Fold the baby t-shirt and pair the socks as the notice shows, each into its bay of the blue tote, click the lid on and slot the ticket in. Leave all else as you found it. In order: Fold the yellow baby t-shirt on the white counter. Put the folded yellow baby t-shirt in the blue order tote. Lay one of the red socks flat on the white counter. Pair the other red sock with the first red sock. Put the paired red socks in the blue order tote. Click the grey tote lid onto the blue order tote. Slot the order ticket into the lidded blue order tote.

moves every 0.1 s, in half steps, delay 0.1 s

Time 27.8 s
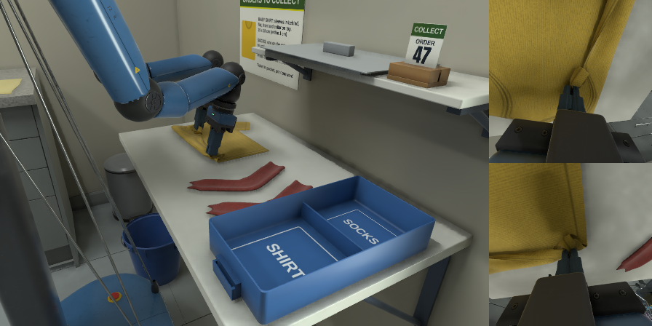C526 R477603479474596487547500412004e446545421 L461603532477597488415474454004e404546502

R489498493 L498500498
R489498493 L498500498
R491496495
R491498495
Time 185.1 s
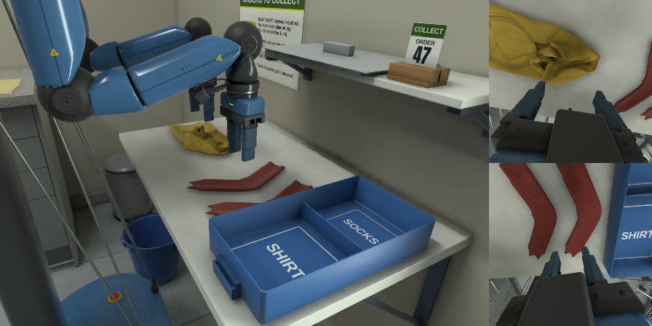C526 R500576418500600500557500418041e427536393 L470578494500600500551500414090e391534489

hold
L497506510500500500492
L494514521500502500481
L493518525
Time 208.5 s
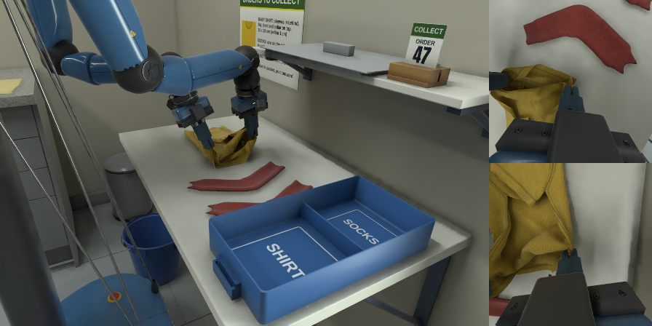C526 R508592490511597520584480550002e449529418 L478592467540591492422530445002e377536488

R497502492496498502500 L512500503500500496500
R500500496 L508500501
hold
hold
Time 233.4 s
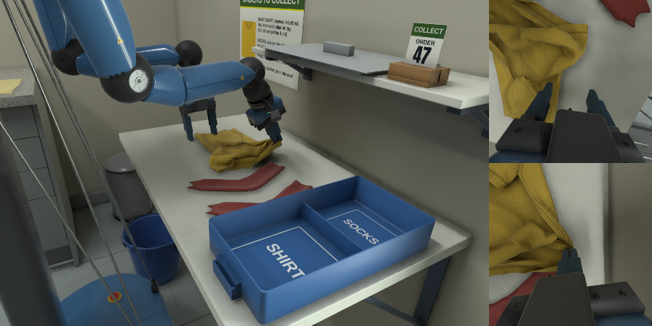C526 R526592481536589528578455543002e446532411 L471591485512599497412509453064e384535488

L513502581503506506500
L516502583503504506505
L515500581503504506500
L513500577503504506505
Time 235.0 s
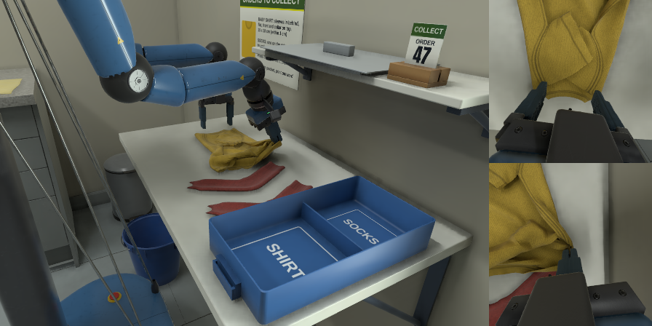C526 R526592481536589528578455543002e446532411 L478597524500600500408500461084e403531498

L498526502
L498524502
L500514500
hold
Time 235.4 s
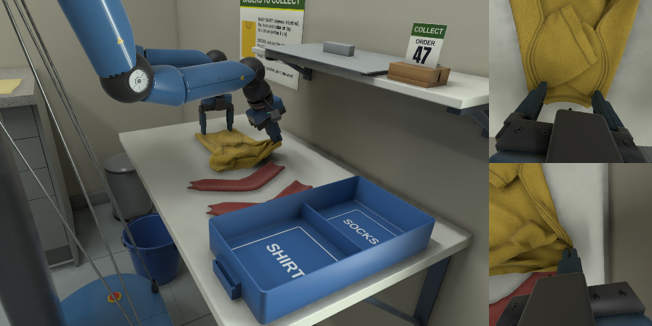C526 R526592481536589528578455543002e446532411 L478603525500600500408500461084e404531498

hold
hold
L498500500
L498502500
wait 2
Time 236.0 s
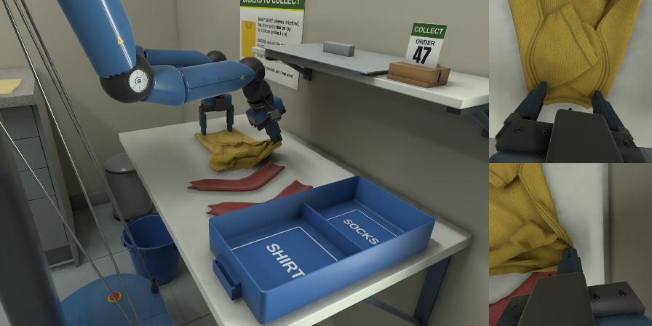C526 R526592481536589528578455543002e446532411 L478603525500600500408500461084e404531498

hold
L500502500
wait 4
L500500500
L500502500
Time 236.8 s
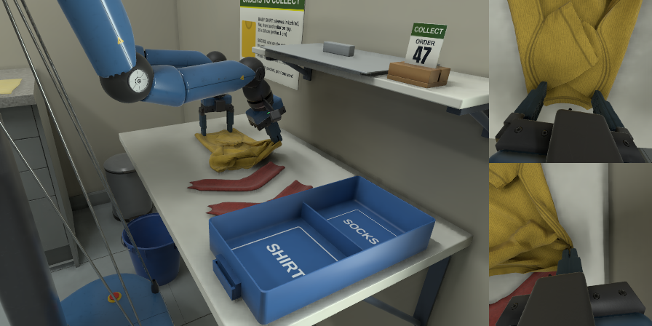C526 R526592481536589528578455543002e446532411 L478604525500600500408500461084e404531498

hold
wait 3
L500500498
L500502498
hold
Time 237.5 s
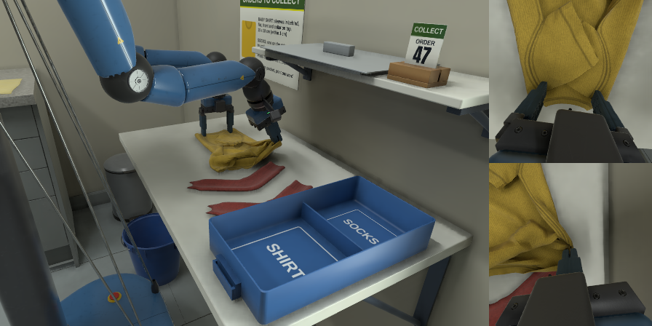C526 R526592481536589528578455543002e446532411 L478604525500600500408500461084e404531498

hold
L500500500
L498500502
hold
L496502502
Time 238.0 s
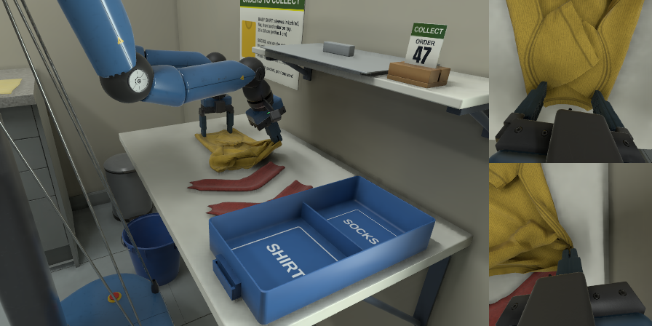C526 R526592481536589528578455543002e446532411 L478604525500600500408500461084e404531498

L494502505
L493500507
L491500509
L489502509
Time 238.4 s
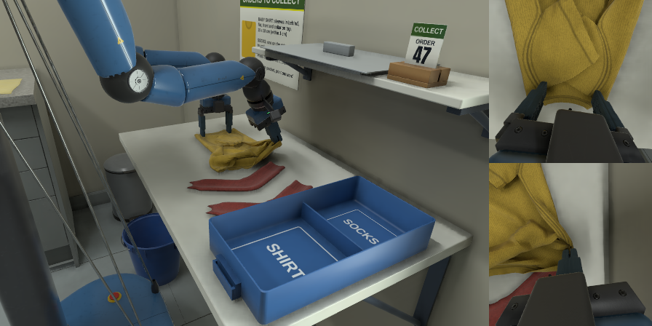C526 R526592481536589528578455543002e446532411 L477605526500600500408500461084e404531499

L487502510
L485500512
L485500514
L486502516
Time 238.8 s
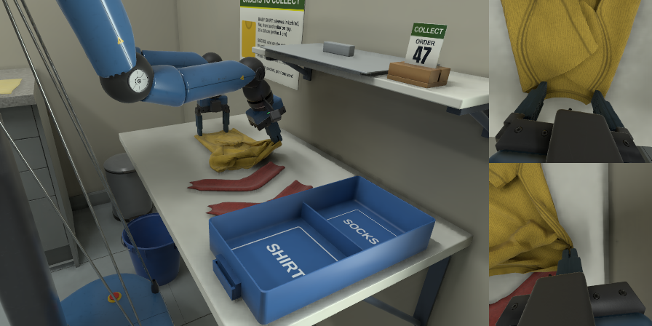C526 R526592481536589528578455543002e446532411 L474605529500600500408500461084e402531499

L486502516
L483500514
L481500514
L482502516
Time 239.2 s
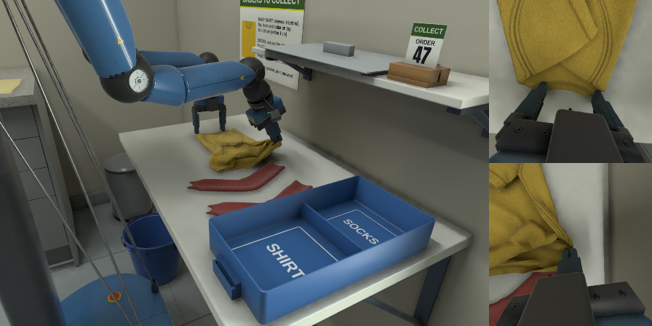C526 R526592481536589528578455543002e446532411 L471605532500600500408500461084e400532499

L486502516
L487500514
L487500512
L489502509
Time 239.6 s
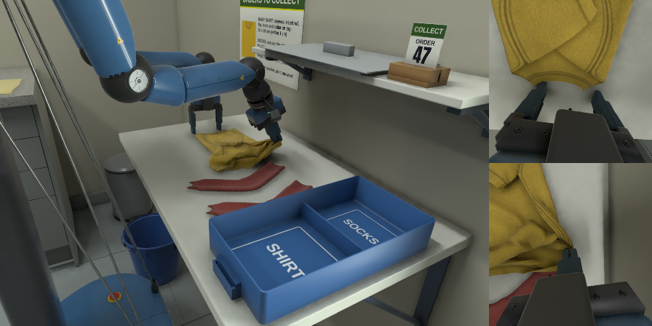C526 R526592481536589528578455543002e446532411 L468606535500600500408500461084e398532499

hold
L498500500
hold
hold
L500492500
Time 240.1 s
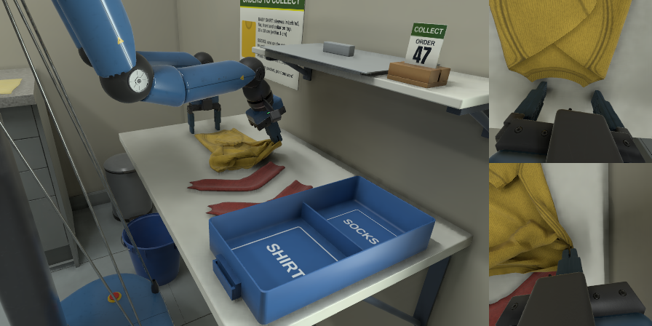C526 R526592481536589528578455543002e446532411 L467606536500600500408500461084e397532499

L502484498
L506482495
L509484491
L516488484
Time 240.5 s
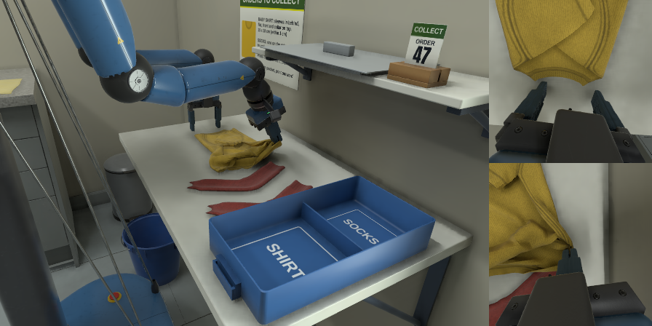C526 R526592481536589528578455543002e446532411 L467603535500600500408500461084e397532499

L527492475500498500500
L542494459
L552496448500496500500
L547498452
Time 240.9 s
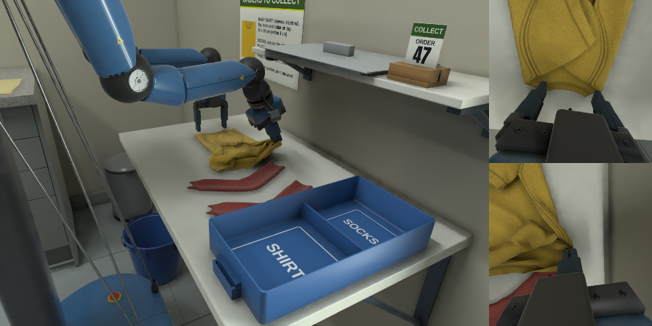C526 R526592481536589528578455543002e446532411 L475601528500600500409500460084e400532499

L534500464500498500500
L522506477
L515512488
L507516493
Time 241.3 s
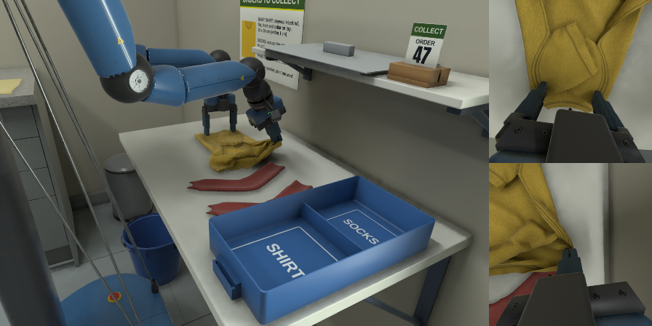C526 R526592481536589528578455543002e446532411 L482602521500600500409500458084e406530498

L502516496
L502510498
hold
hold
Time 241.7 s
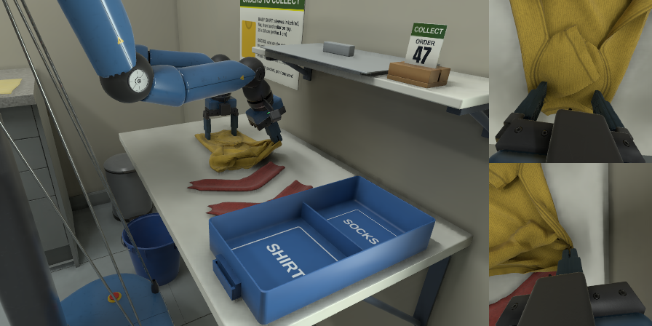C526 R526592481536589528578455543002e446532411 L482605520500600500409500458084e408529498

hold
L498500500
L498502500
L500504500
L500504500
hold
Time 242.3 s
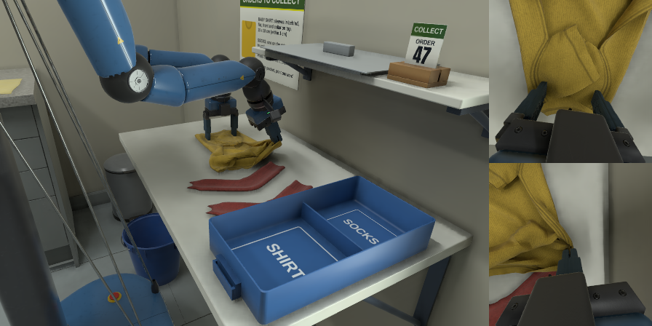C526 R526592481536589528578455543002e446532411 L482606520500600500409500458084e408529498

L500504500
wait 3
L498504500
hold
hold
L500506500
hold
hold
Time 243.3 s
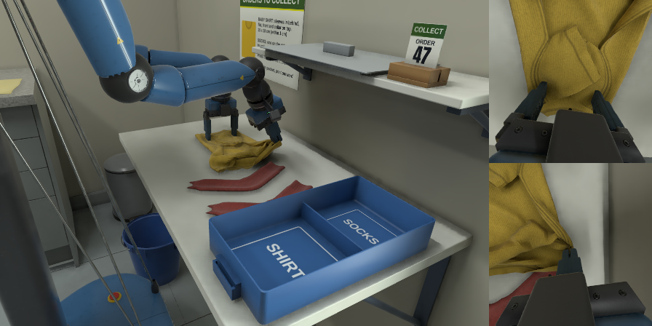C526 R526592481536589528578455543002e446532411 L482606520500600500409500458084e408529498

L498504500
L496504502
L493504507
L489504509
L487504510
